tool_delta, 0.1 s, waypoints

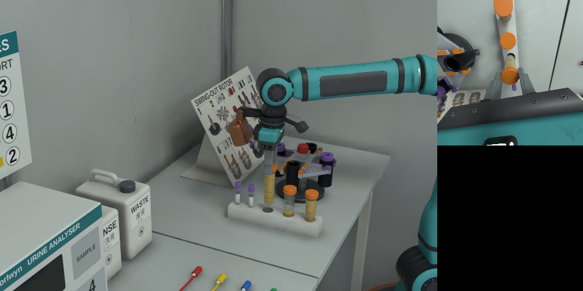R 145 719 1512, 0 100 0, -31 0 -95, 34. Camera 1730, 0 40 92, 100 -1 0

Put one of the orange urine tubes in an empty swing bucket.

R515454436500500500492
